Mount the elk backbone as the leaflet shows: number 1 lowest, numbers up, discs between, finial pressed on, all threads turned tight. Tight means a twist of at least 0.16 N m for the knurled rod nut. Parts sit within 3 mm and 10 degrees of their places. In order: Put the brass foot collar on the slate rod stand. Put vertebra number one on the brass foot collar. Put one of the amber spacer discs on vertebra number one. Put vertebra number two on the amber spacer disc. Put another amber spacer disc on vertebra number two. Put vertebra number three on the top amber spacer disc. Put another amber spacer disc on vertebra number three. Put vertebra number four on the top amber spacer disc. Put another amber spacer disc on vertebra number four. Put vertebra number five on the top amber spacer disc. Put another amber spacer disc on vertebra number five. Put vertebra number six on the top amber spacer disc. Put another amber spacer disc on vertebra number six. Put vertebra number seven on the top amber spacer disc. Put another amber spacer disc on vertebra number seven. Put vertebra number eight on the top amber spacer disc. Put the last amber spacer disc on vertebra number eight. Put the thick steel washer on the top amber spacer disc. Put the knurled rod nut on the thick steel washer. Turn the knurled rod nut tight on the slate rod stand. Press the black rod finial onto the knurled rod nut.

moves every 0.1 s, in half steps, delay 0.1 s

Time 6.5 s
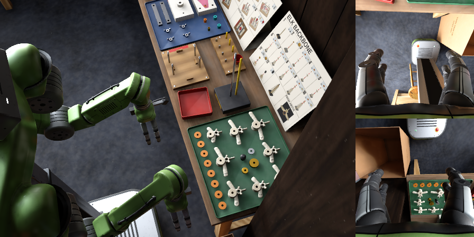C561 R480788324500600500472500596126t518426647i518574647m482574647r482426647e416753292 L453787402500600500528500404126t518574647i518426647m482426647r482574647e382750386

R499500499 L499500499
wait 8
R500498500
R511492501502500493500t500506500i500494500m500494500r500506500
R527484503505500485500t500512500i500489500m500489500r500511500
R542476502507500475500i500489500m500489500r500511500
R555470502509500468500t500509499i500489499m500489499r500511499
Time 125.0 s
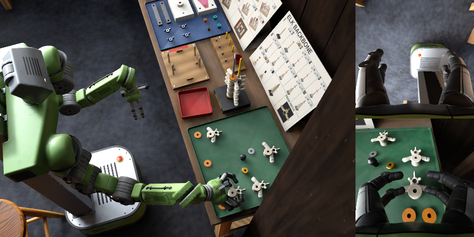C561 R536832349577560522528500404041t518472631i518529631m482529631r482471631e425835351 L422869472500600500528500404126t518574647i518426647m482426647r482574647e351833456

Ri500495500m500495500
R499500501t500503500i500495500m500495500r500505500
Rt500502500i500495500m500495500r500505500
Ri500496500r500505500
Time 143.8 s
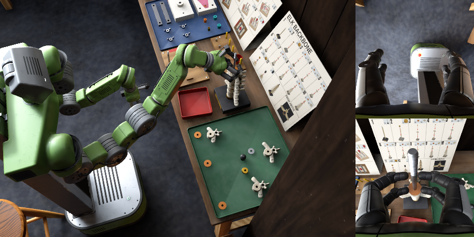C561 R540784459577560522527500404016t518482629i518514628m482520631r482480631e444794408 L422869472500600500528500404126t518574647i518426647m482426647r482574647e351833456

Rt500494501i500509501m500503499r500497499
R499500499t500492502i500513502m500507500r500493500
Rt500493501m500508500r500492500
Ri500507501m500506501r500495501
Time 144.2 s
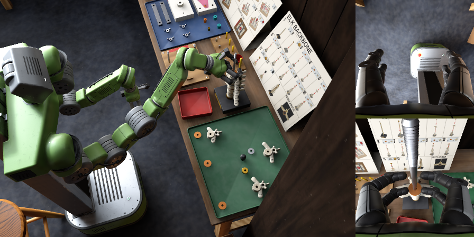C561 R540786459577560522527500404031t518475630i518523630m482524630r482476630e444795408 L422869472500600500528500404126t518574647i518426647m482426647r482574647e351833456

Rr500498500
hold
hold
R479494492
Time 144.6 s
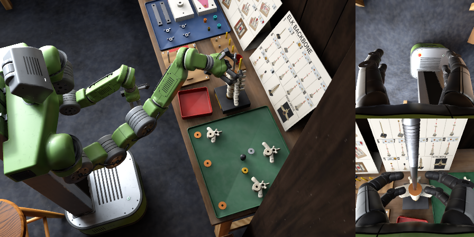C561 R540786459577560522527500404038t518473630i518527630m482528631r482473630e444795408 L422869472500600500528500404126t518574647i518426647m482426647r482574647e351833456

R460490482t500499500i500501500r500499500
R454494466
R459502448
R481520428
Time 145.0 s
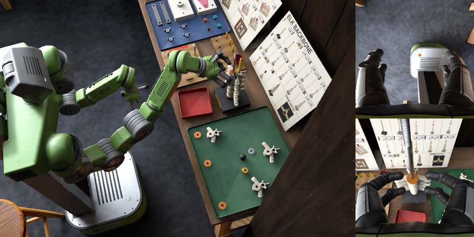C561 R533785454577560522528500404040t518472630i518528631m482528631r482472631e441799406 L422869472500600500528500404126t518574647i518426647m482426647r482574647e351833456

R505534412
R516540407
R518540406
R518540406
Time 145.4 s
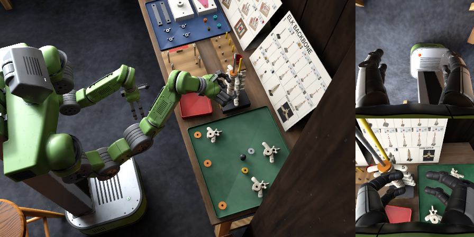C561 R534792436577560522528500404040t518472630i518528631m482528631r482472631e439809396 L422869472500600500528500404126t518574647i518426647m482426647r482574647e351833456

R521540409
R530542417
R541544423
R553548431500500500500
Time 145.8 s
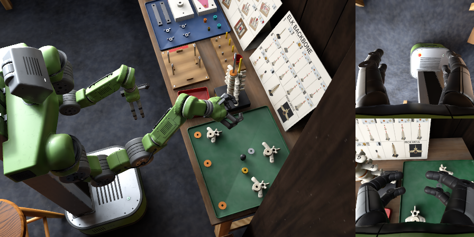C561 R540802417577560522528500404040t518472630i518528631m482528631r482472631e440817384 L422869472500600500528500404126t518574647i518426647m482426647r482574647e351833456

R561550440
R568548447
R571546453
R572548454501498499500
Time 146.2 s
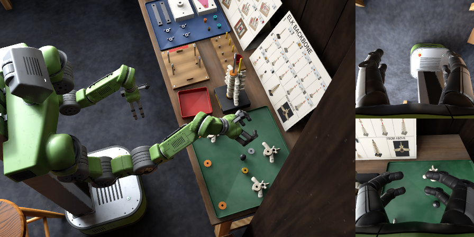C561 R554813404576561522528500404040t518472630i518528631m482528631r482472631e444819377 L422869472500600500528500404126t518574647i518426647m482426647r482574647e351833456

R573546456
R569544457
R560540462499500499500
R545530473
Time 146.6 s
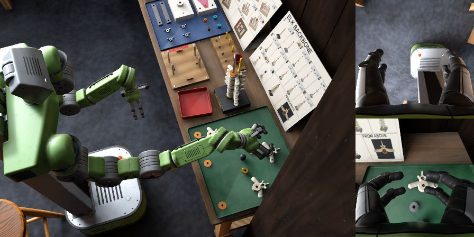C561 R570823395576561523529501404040t518472630i518528631m482528631r482472631e452817371 L422869472500600500528500404126t518574647i518426647m482426647r482574647e351833456

R529518482
R513506491500500497500
hold
hold
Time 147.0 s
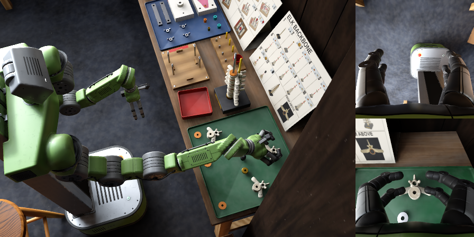C561 R576827391576560523529500404040t518472630i518528631m482528631r482472631e456815369 L422869472500600500528500404126t518574647i518426647m482426647r482574647e351833456

hold
hold
R498498504
hold
R497498503
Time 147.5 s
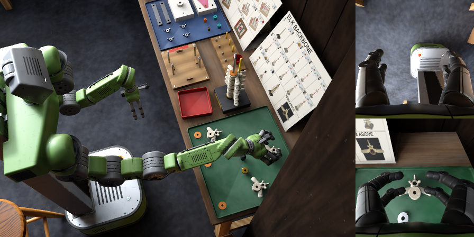C561 R576827391576560523529500404040t518472630i518528631m482528631r482472631e456815369 L422869472500600500528500404126t518574647i518426647m482426647r482574647e351833456

hold
hold
hold
R499512499500502500500
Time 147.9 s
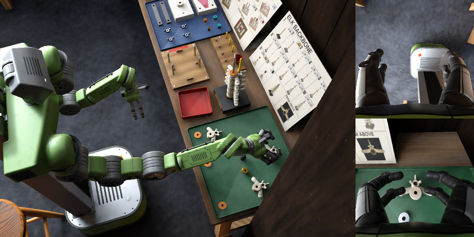C561 R576827392576560523529500404040t518472630i518528631m482528631r482472631e456815370 L422869472500600500528500404126t518574647i518426647m482426647r482574647e351833456

R497526497500504500500
R499530499
R499524499t500504500i500497500m500497500r500503500
R497516500t500506500i500495500m500495500r500505500
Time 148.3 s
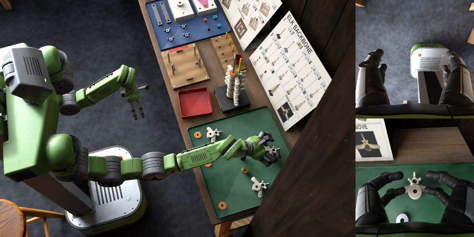C561 R576833391577560522527500404039t518472630i518528631m482528631r482472631e455818370 L422869472500600500528500404126t518574647i518426647m482426647r482574647e351833456

R497506500m500495500
Ri500495500m500495500r500505500
Ri500495500m500495500r500505500
Rt500501500i500495500m500495500r500505500
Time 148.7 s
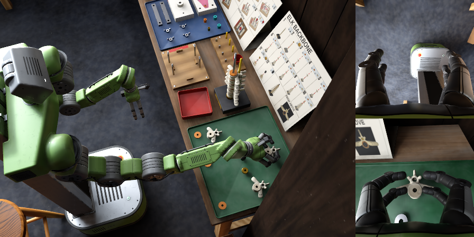C561 R576834391577560522527500404028t518478630i518522630m482523631r482477631e454819370 L422869472500600500528500404126t518574647i518426647m482426647r482574647e351833456

Rt500502500m500500499r500499500
Rt500503500m500500499
Rt500499500m500497499r500503499
Rt500501499i500496498m500493498r500507498
R497496500t500501498i500495497m500492497r500509497
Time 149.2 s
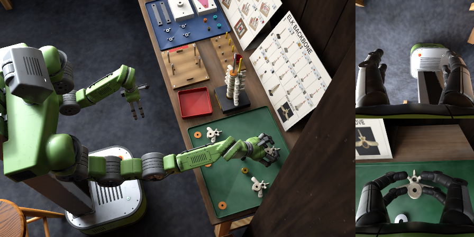C561 R576834391577560522527500404022t518480631i518518630m482523630r482477631e454819370 L422869472500600500528500404126t518574647i518426647m482426647r482574647e351833456

R497480500m500492497
R499456501i500497499
R495428507
R489410515
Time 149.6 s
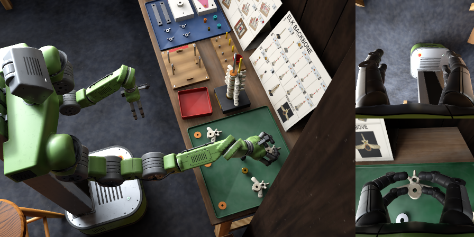C561 R576830391577560522527500404017t518481629i518514628m482521630r482478631e455817370 L422869472500600500528500404126t518574647i518426647m482426647r482574647e351833456

R483404532
R475404547
R472402552
R472404552
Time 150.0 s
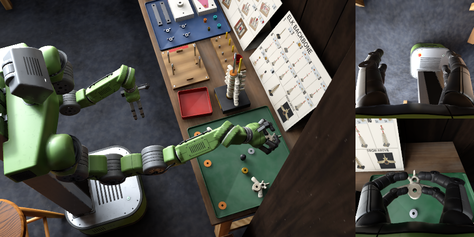C561 R573810398577560522527500404016t518481629i518513628m482521630r482478631e456807373 L422869472500600500528500404126t518574647i518426647m482426647r482574647e351833456

R473406551
R473406551
R472404552
R472404552
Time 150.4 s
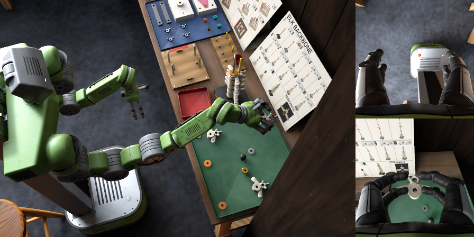C561 R566787411577560522527500404016t518481629i518513628m482521630r482478631e457791382 L422869472500600500528500404126t518574647i518426647m482426647r482574647e351833456

R470404551
R470404551
R473406551e497424532
R473406551e494422532
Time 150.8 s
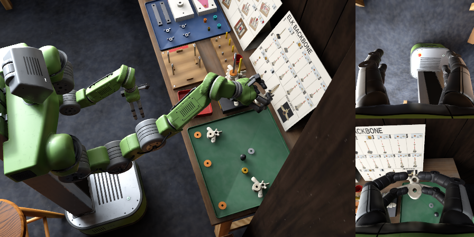C561 R561769421577560522527500404016t518481629i518513628m482521630r482478631e456778387 L422869472500600500528500404126t518574647i518426647m482426647r482574647e351833456

R469410555
R465416560
R461434573
R454452584
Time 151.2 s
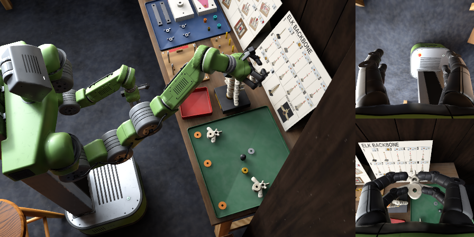C561 R554748435577561522527500404016t518481629i518513628m482521630r482478631e452757396 L422869472500600500528500404126t518574647i518426647m482426647r482574647e351832456

R451476592
R451494589
R462508572
R473516548
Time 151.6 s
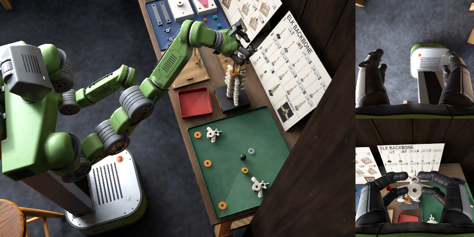C561 R545744453577560522527500404016t518481629i518513628m482521630r482478631e447752404 L422869472500600500528500404126t518574647i518426647m482426647r482574647e351832456

R484524525
R494526505
R497516497
hold
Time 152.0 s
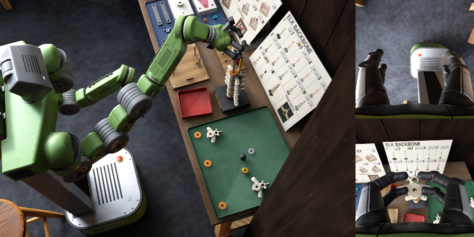C561 R542749460577560522527500404016t518481629i518513628m482521630r482478631e445757408 L422869472500600500528500404126t518574647i518426647m482426647r482574647e351832456

R497498497
hold
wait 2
R499500496
R497500494
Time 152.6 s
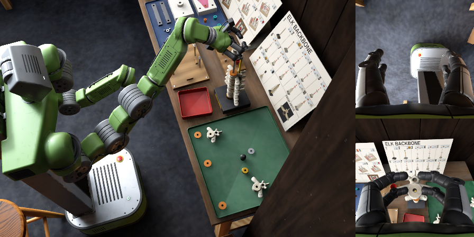C561 R542749460577560522527500404016t518481629i518513628m482521630r482478631e445757408 L422869472500600500528500404126t518574647i518426647m482426647r482574647e351832456

R497498494
hold
hold
hold
R499504499
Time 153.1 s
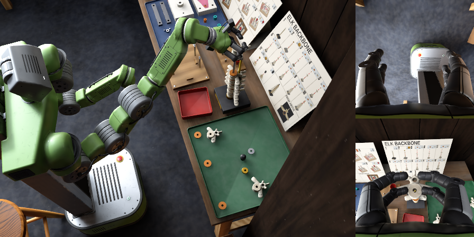C561 R542749459577560522527500404016t518481629i518513628m482521630r482478631e445758408 L422869472500600500528500404126t518574647i518426647m482426647r482574647e351832456

R499510499
R497512497
R497510497
R497506497
